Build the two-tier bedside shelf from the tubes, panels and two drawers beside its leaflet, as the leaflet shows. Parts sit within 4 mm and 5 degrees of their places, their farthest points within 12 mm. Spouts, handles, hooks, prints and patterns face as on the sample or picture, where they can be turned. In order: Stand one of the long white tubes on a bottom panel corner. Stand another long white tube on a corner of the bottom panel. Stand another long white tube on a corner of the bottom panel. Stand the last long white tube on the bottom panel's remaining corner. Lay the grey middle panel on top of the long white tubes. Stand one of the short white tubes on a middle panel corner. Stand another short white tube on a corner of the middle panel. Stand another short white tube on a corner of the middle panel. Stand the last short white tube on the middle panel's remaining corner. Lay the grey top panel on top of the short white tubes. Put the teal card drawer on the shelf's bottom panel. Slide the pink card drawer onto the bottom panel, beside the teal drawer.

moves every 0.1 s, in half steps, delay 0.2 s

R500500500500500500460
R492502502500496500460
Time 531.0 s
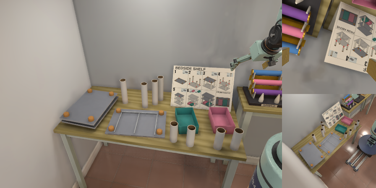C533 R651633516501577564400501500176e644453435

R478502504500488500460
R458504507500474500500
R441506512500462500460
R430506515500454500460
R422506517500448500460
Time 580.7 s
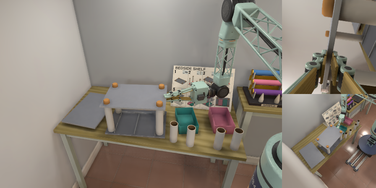C533 R531666494402500481500600500020e614548505

R500500500500500500540
R500500500500500500528
R500500500
hold
hold
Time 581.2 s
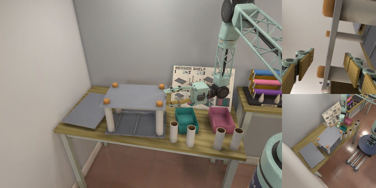C533 R531666494402499481499600501076e614549505

R502500501
R518500503500502500500
R538500502500506500500
R556500485500510500500
R560500461500512500500
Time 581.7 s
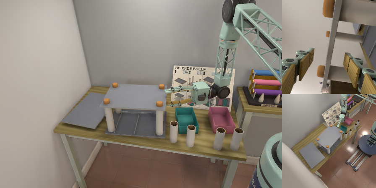C533 R535666494401499483499600501076e618549505

R535500439500508500500
R505500428
R487500439500498500500
R489500460
R495502481
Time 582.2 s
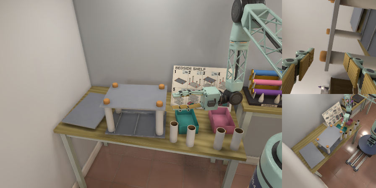C533 R542666480400499491499600501076e626550506

R498500492
hold
hold
hold
B495500500
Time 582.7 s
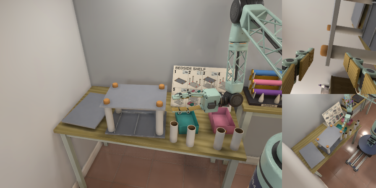C533 R541666478401499489499600501076e626550506

B486500500
R502500499 B475500500
B465501500
B456501500
B448500500
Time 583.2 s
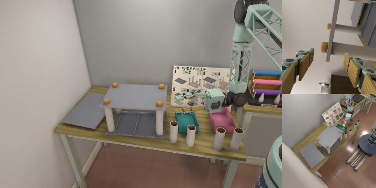C533 R552666475401499489499600501076e634550503

B442500500
B439501500
B436501500
B435501500
B435501500
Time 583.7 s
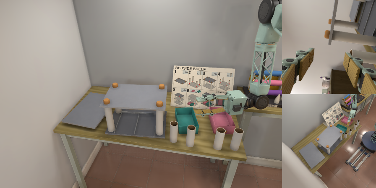C533 R580666468401499489499600501076e664550496

B438500500
B443500500
B448501500
B455501500
B463500500
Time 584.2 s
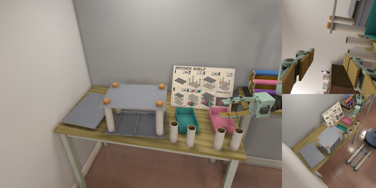C533 R611666460401499489499600501076e695550488

B473500500
B483500500
B493500500
hold
hold
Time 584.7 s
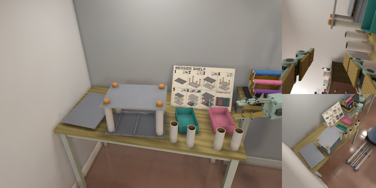C533 R624666457401499489499600501076e708550485

hold
hold
hold
R497502497507500494500
R492504494515502488500
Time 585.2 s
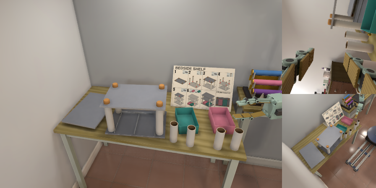C533 R623666457401499489499600501076e707550485

R487506489528502480500
R482508488536500471500
R480510487538496467500
R478510487540496464500
R478512487542494464500
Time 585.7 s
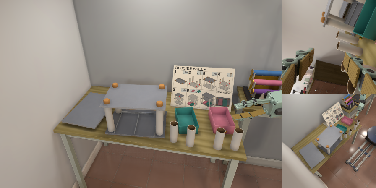C533 R619668455402520492517595526076e702534481

R478512487542492464500
R476514490541490462500
R475516492539490462500
R475516492539488460500
R478516494539488460500
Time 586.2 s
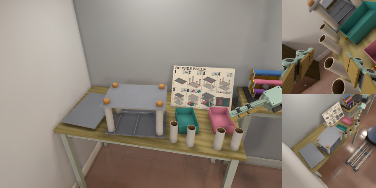C533 R613671452414551500540569560076e684512469

R476516490537488461500
R479516485536488459500
R485514477534486457500
R489508468532484458500
R498506461529484461500
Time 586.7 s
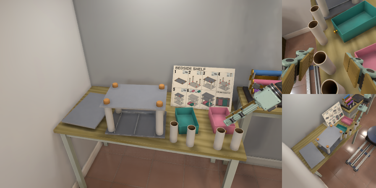C533 R608676449435575511548529583076e658495452

R501504458523486464500
R503502466515490473500
R501500475510492483500
R501500487504496491500
hold
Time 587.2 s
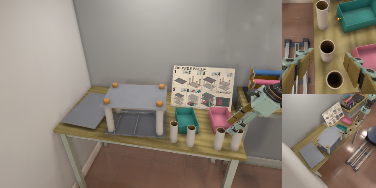C533 R608677439454587520541501591076e639486436

hold
hold
hold
R493514504
R483532507
